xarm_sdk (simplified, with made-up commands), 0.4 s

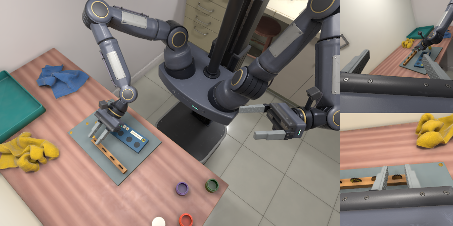R 608 -129 70, 88 -1 -47, -1 -100 0, 34. L 313 292 349, 70 -72 -7, -67 -61 -44, 110. Base. Camera 681 280 841, -41 -30 -86, -66 75 5
right.set_servo_cartesian([607.8, -128.6, 70.3, 179.8, -61.9, -0.4])
right.set_gripper_position(261)
left.set_servo_cartesian([312.6, 291.6, 349.5, -99.2, -63.8, -127.6])
left.set_gripper_position(850)
base.move(0.0, 0.0, 0.0)

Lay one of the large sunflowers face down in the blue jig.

right.set_servo_cartesian([607.9, -127.5, 51.4, 179.8, -61.8, -0.4])
left.set_servo_cartesian([312.7, 291.6, 349.4, -99.1, -63.8, -127.6])
base.move(-0.2, -0.2, 0.0)
